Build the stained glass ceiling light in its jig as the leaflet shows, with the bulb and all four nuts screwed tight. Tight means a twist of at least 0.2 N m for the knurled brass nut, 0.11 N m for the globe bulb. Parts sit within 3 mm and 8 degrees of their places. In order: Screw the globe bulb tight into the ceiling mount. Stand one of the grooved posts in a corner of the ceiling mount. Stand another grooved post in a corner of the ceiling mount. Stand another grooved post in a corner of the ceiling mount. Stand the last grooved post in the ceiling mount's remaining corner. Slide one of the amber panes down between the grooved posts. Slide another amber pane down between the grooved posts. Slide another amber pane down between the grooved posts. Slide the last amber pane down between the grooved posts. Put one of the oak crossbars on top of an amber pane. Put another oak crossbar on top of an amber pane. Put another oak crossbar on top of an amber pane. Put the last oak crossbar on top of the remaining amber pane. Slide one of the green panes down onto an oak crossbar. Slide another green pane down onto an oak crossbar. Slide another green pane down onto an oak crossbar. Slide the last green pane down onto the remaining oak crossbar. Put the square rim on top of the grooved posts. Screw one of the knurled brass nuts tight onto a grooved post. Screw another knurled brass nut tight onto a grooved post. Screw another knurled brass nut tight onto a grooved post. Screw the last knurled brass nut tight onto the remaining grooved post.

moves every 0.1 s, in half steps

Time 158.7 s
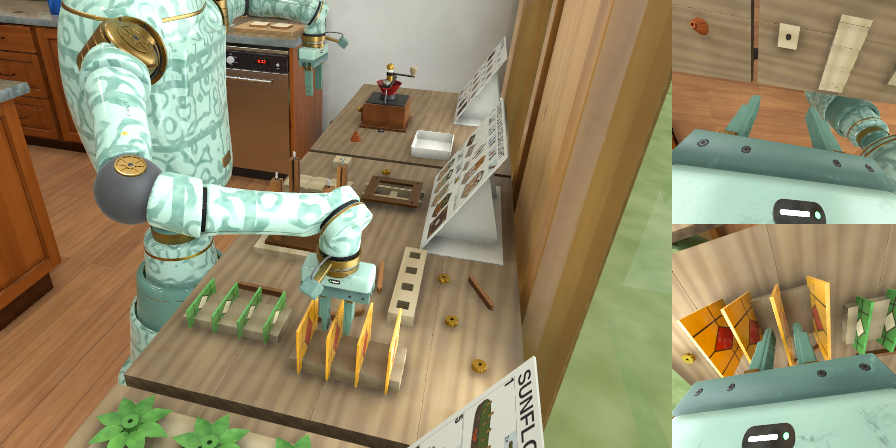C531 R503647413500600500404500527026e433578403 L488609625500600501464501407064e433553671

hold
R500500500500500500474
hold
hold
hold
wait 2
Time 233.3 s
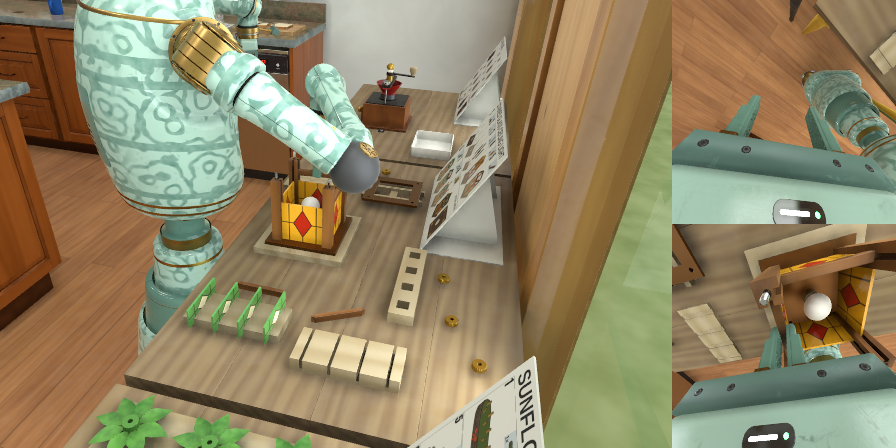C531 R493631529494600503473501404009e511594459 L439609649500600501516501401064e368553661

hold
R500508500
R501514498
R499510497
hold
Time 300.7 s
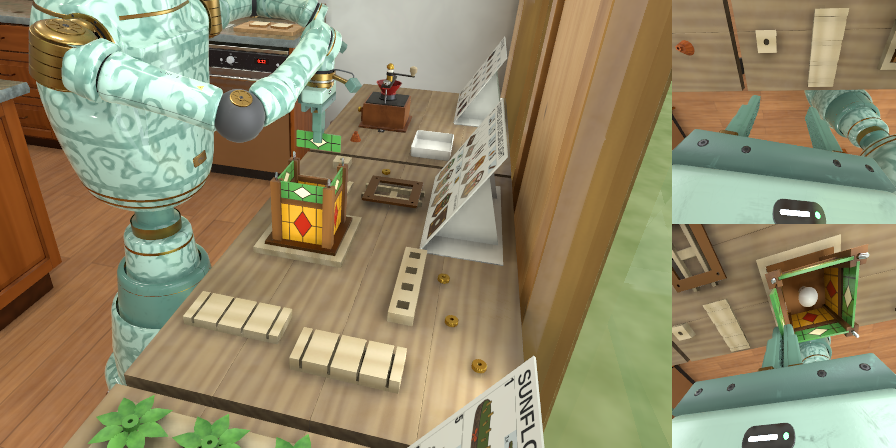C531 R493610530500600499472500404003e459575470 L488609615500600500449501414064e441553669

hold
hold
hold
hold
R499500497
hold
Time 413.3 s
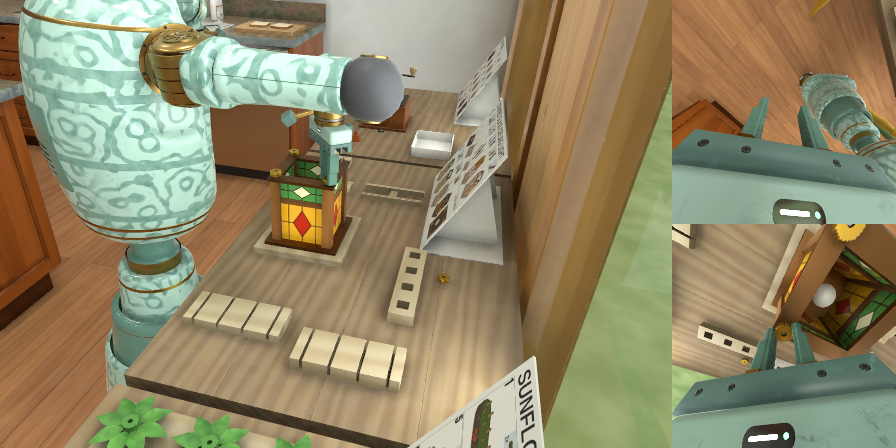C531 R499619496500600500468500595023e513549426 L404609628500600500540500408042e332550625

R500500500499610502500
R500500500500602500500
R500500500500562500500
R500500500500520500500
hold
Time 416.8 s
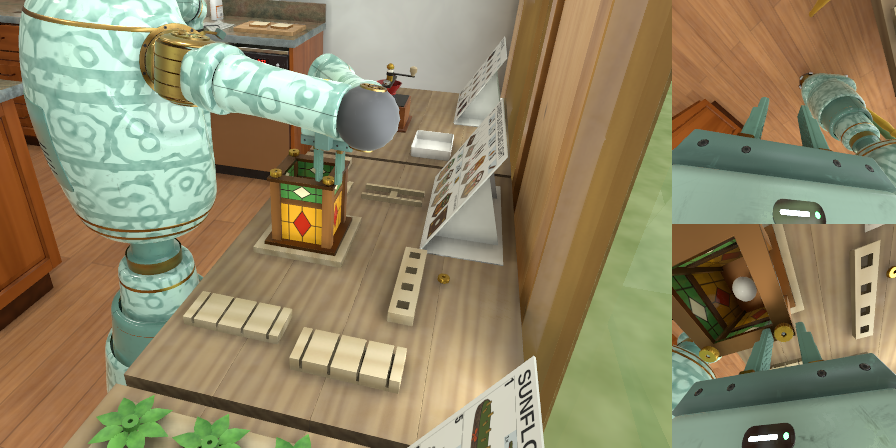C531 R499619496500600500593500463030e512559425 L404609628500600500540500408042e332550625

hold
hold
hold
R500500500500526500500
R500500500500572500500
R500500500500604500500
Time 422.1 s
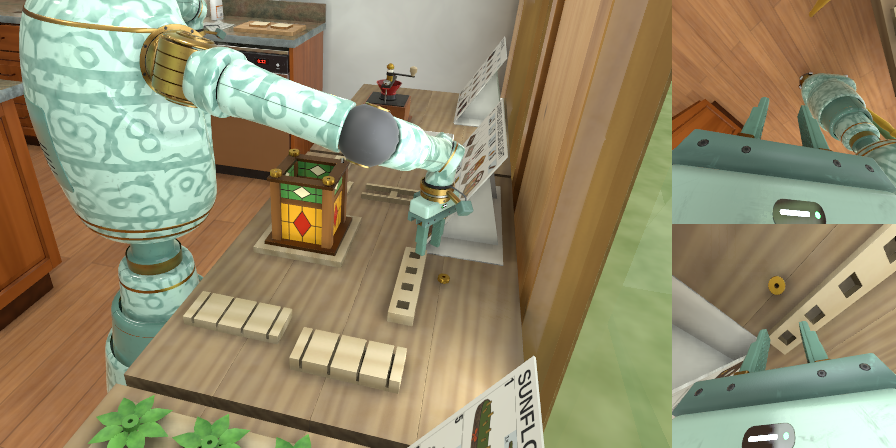C531 R553653482499600499428499431042e513568430 L404609628500600500540500408042e332550625

R500506500
hold
hold
hold
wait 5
R509504487
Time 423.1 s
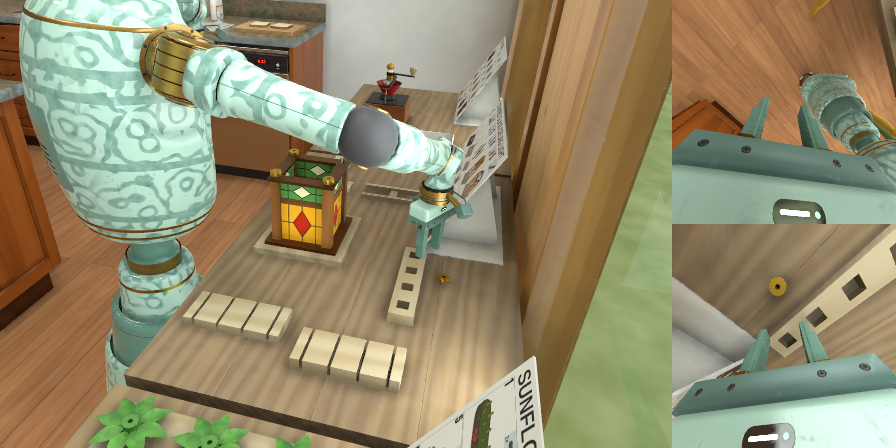C531 R553654482500600500428500431042e513568430 L404609628500600500540500408042e332550625

R521510473
R532516463501500498500
R535522458
R528530466
R518534481
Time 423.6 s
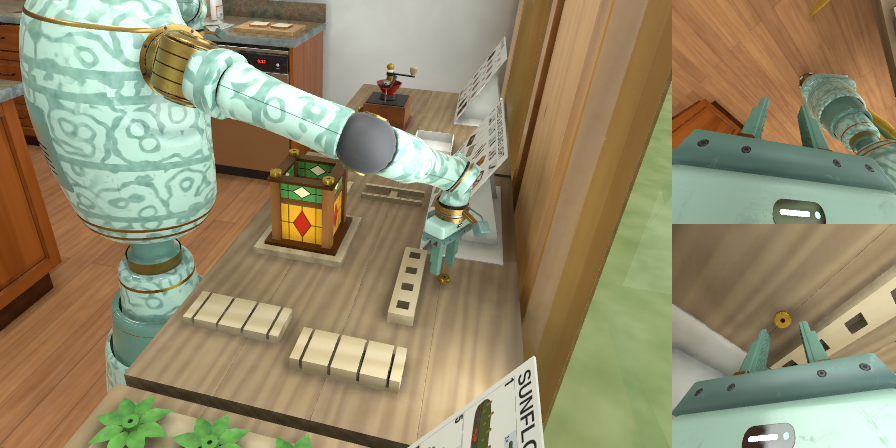C531 R560659473500600500428500431042e512571430 L404609628500600500540500408042e332550625

R508532491
R502528497
R498516499
R500504500
hold
hold
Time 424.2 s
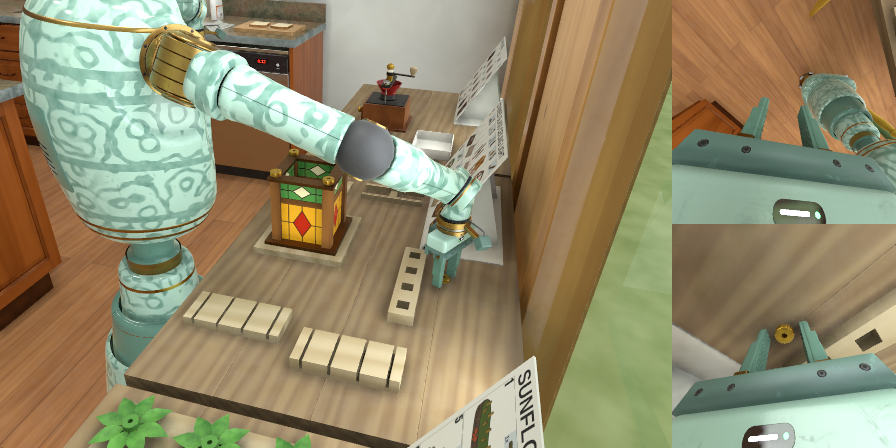C531 R562666472500600500428500431042e512574433 L404609628500600500540500408042e332550625

hold
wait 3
R498496499
hold
hold
R501498498500500500460
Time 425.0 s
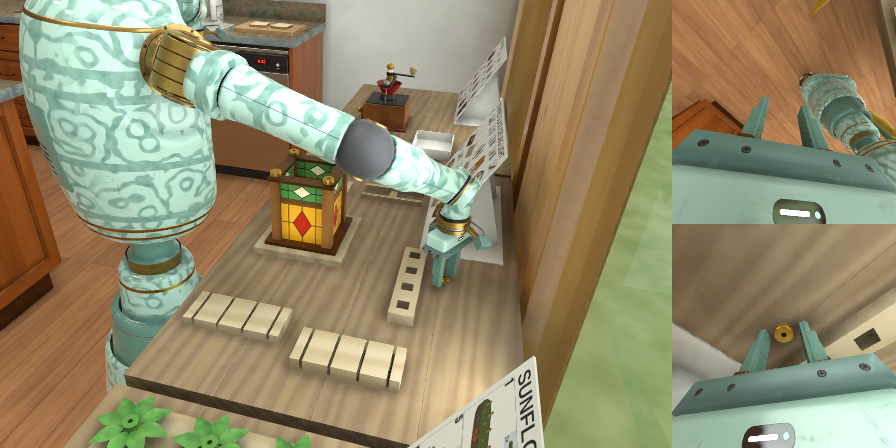C531 R562665472500600500428500431042e512574433 L404609628500600500540500408042e332550625

R501498498500500500460
R498498499500500500463
hold
hold
hold
R500482500500496500500e504484498
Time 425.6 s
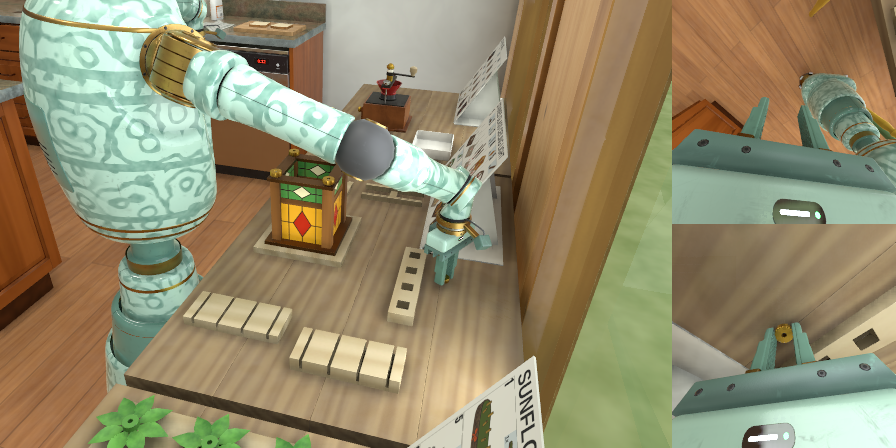C531 R562665472500600500428500431023e512574432 L404609628500600500540500408042e332550625

R498460503500492500500
R487430513500480500500
R476404522499464502500
R460392538501452503500
R444394551501444503500
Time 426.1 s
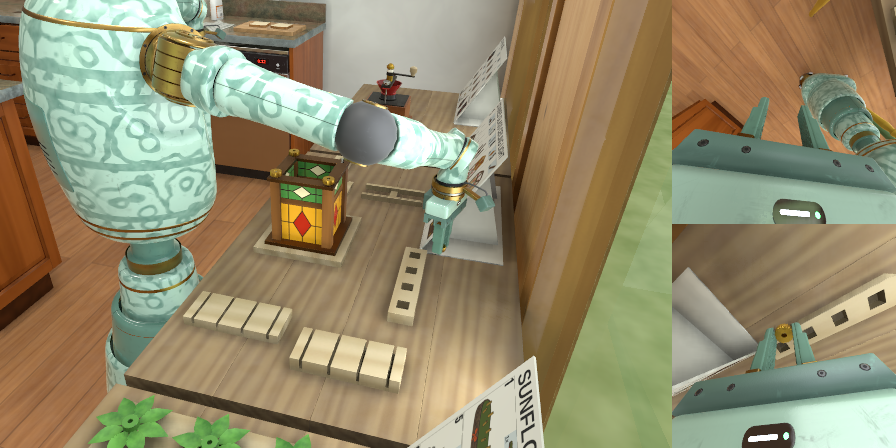C531 R557645477501600500448501414023e511564425 L404609628500600500540500408042e332550625

R433402564499438502500
R425408573499432502500
R419418578499430502500
R417426581501428503500e519472537
R412434585501426503500
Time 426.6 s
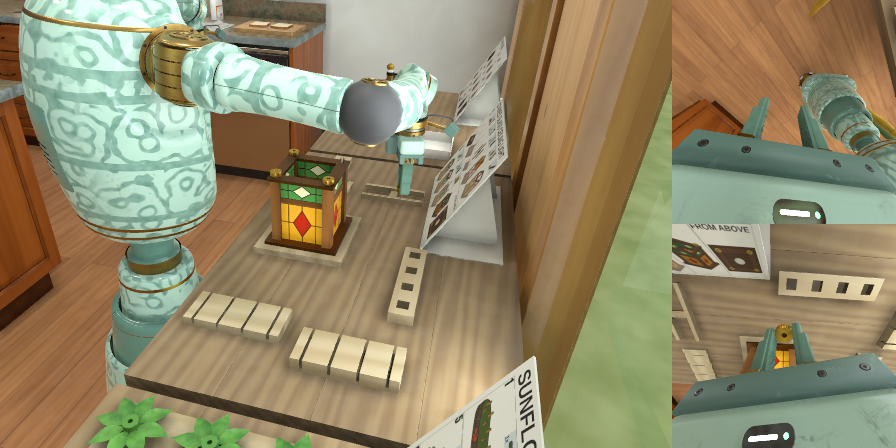C531 R537621496501600500509500400023e513556428 L404609628500600500540500408042e332550625

R411442587499424502500
R407452589499420502500
R406464591499418502500
R414486582502418501500
R432506565502426501500
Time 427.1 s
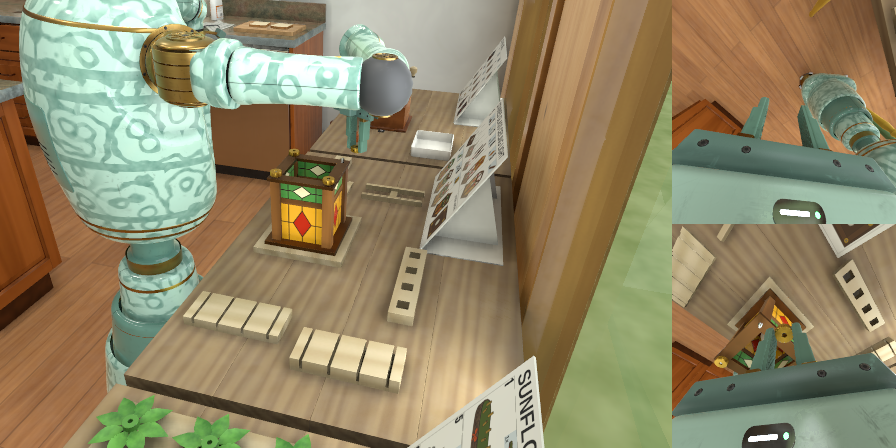C531 R513610520501600500575499434023e519553447 L404609628500600500540500408042e332550625

R460520538502448501500
R483528515502472501500
R496520502502488501500
R500506500
hold
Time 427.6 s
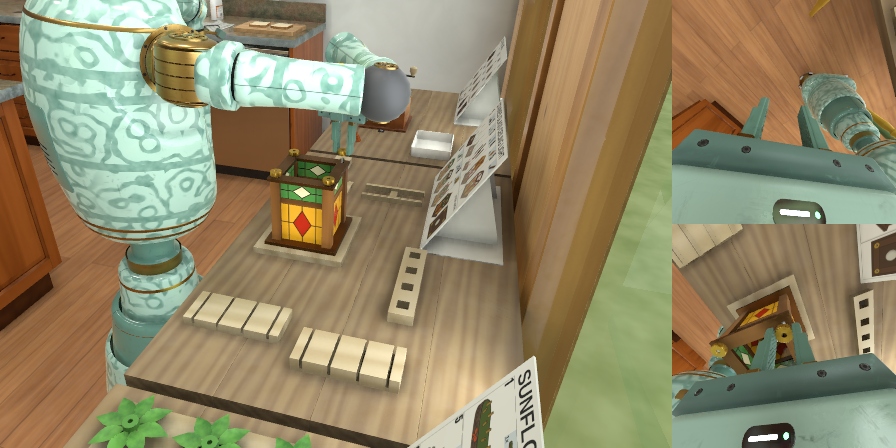C531 R507614525500600500590500457023e520558453 L404609628500600500540500408042e332550625

hold
hold
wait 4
R500502500
R500504500
R500506500
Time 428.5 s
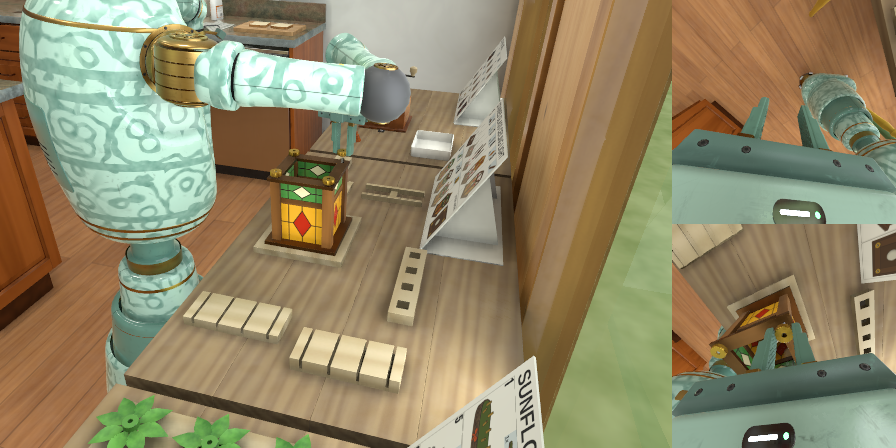C531 R507615525500600500590500456023e520558453 L404609628500600500540500408042e332550625

R500508500
R500508500
R499506497
R499508497
R498510499
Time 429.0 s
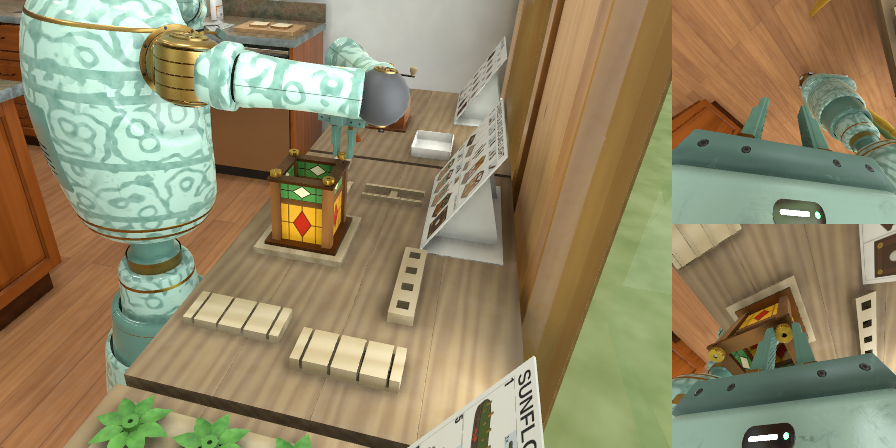C531 R507618525500600501590500456023e520560453 L404609628500600500540500408042e332550625

hold
hold
hold
R499500497
R499504497
R499506497
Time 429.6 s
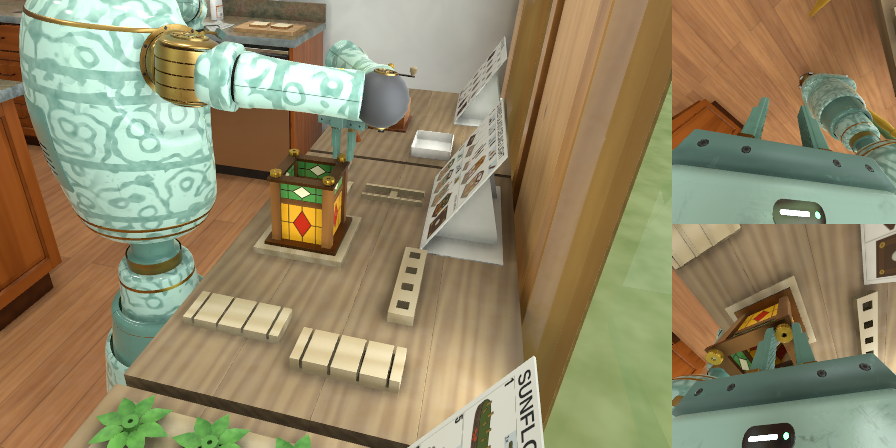C531 R507619525500600501590500456023e520561453 L404609628500600500540500408042e332550625

R498504496
hold
hold
R498504496498546499500
R498504496498594499500
R498504496497608501500
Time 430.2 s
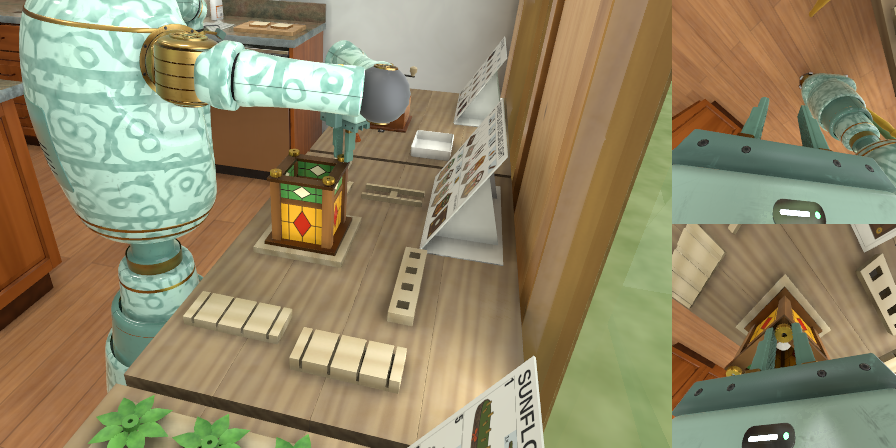C531 R508619525501600501562500422023e520559453 L404609628500600500540500408042e332550625

R498504496497610501500
R498504496499612502500
R497504498500610500500
R497504498497610501500
R498504499499612502500
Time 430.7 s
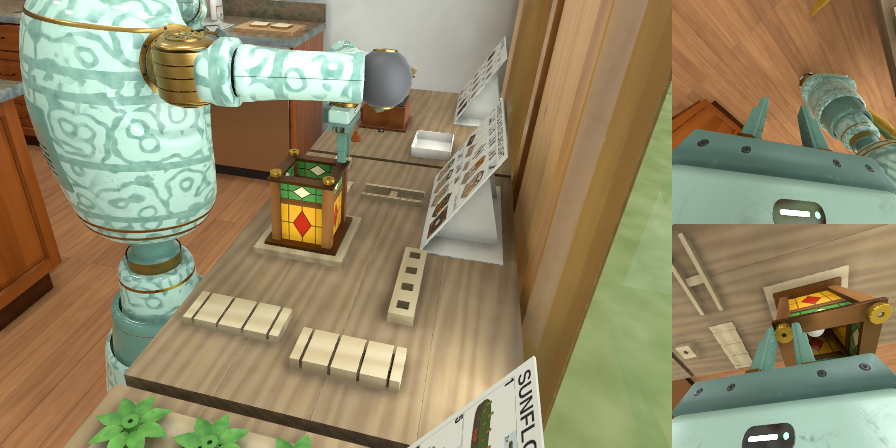C531 R508619525501600500463500407023e520553454 L404609628500600500540500408042e332550625

R498504499500610500500
R498504499500610500500
R497504501499610502500
R497504501499610502500
R499504502500610500500
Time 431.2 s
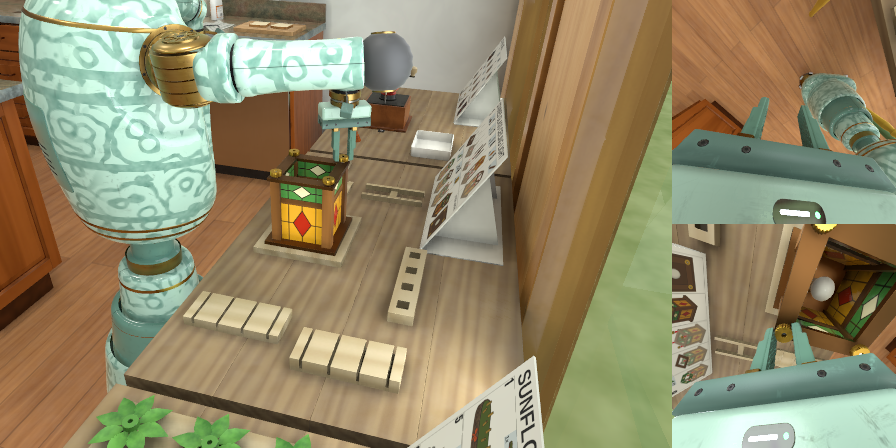C531 R507619525501600499401501486023e520546456 L403609628500600500540500408042e332550625

R499504502500612500500
R499504502500612500500
R501504503500610500500
R501504503500610500500
R501504503500610500500
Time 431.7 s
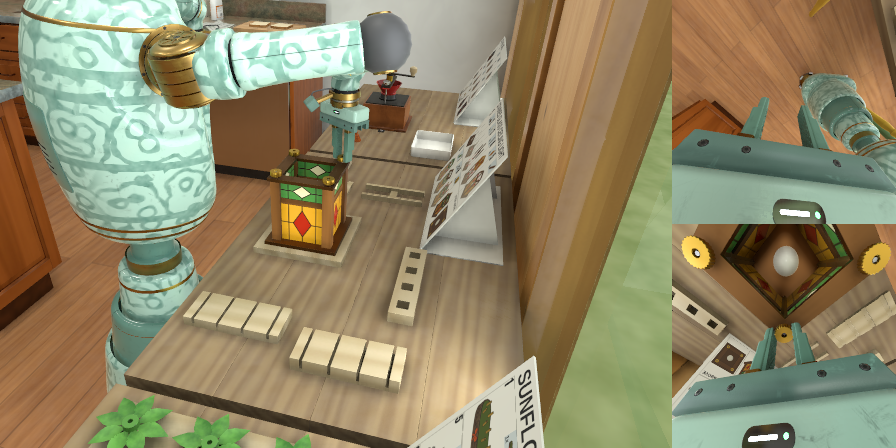C531 R507619525500600499431501572023e519540458 L403609628500600500540500408042e332550625

R501504503501610498500
R502504504501612498500
R503504502502610501500
R503504502502602501500
R503504502501566498500
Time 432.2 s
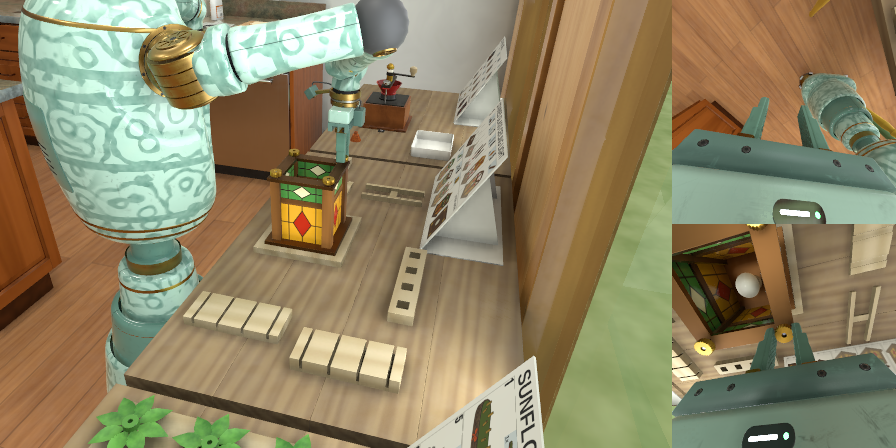C531 R507619525499600499531501595023e518533460 L403609628500600500540500408042e332550625

hold
hold
hold
R502504501500500500510
hold
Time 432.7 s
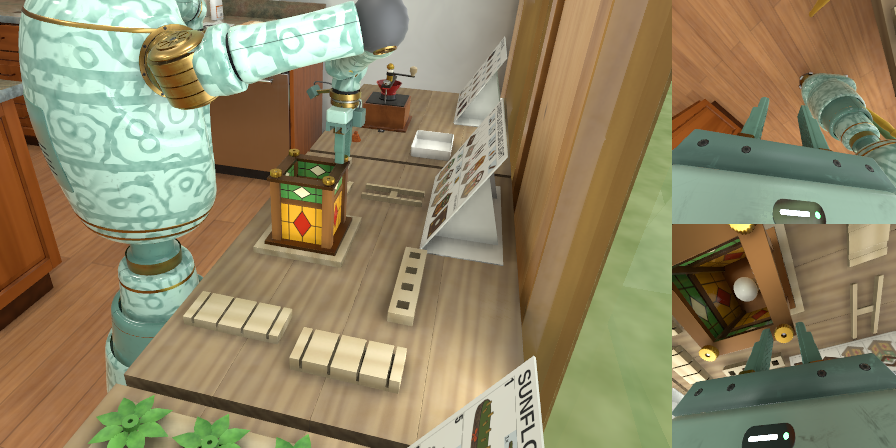C531 R507620525499600499535501594033e518532461 L403609628500600500540500408042e332550625

R502502501
hold
R498498499501476498500
R498498499501430498500
R501500498500400500500
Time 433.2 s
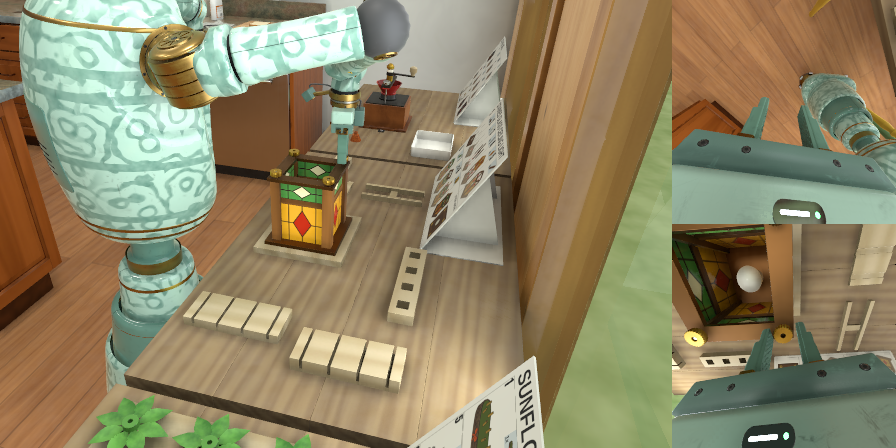C531 R507619525500600499500501600033e518534460 L404609628500600500540500408042e332550625

R501500498500392500500
R498500499500390500500
R498500499500390500500
R501500498500390500500e502518497
R501500498498390499500
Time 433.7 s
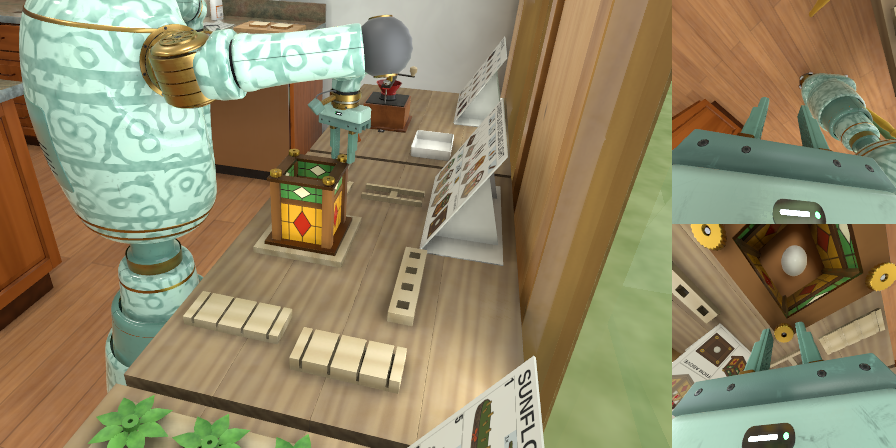C531 R507619525500600500419500558033e519541457 L404609628500600500540500408042e332550625

R498500499500390500500
R498500499500390500500
R498500499500392500500
R500500500500390500500
R500500500500390500500
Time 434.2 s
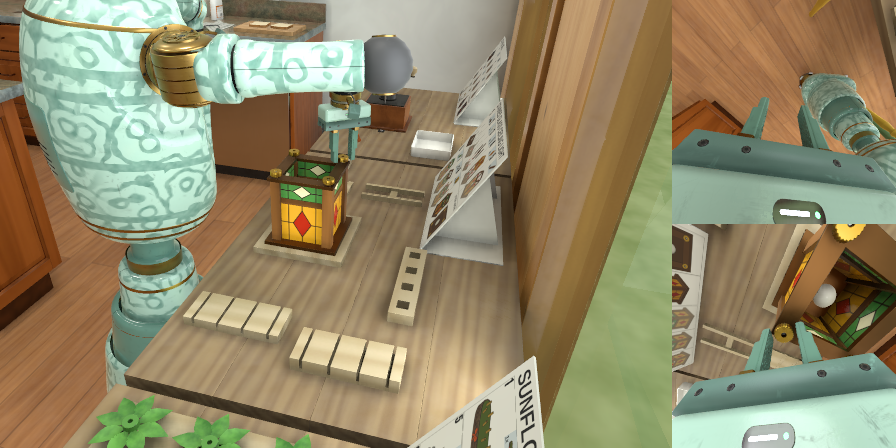C531 R507619525500600500414500449033e520548456 L404609628500600500540500408042e332550625

R500500500500390500500
R499500497500390500500
R499500497500390500500
R498500499500390500500
R500498500500390500500
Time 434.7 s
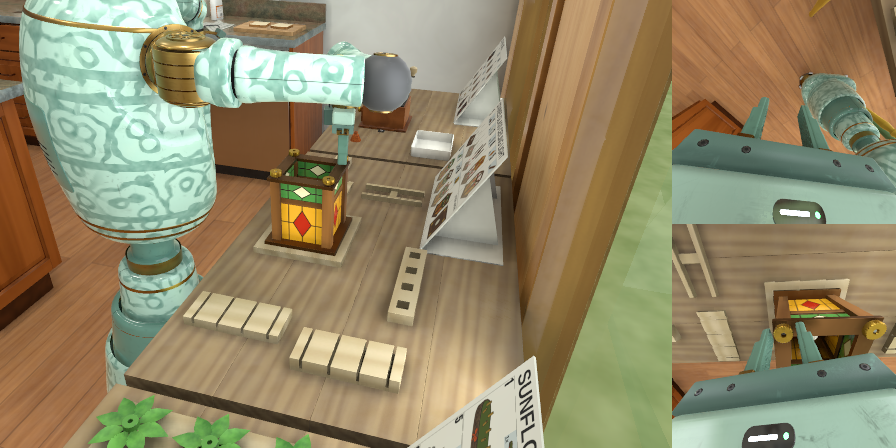C531 R507619525500600499503499400033e520554454 L404609628500600500540500408042e332550625

R500498500502392501500
R500500500502390501500
R498500499500388500500
R498500499500390500500
R498500499502390501500
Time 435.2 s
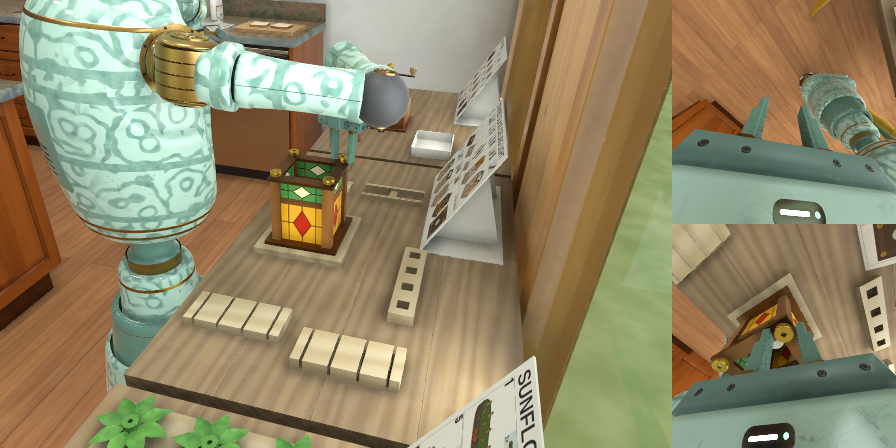C531 R507619525500600500588500453033e520561454 L404609628500600500540500408042e332550625

R500500500502392501500
R500500500502390501500e497516501
R498500499500390500500
R498500499500416500500
R500500500500460500500
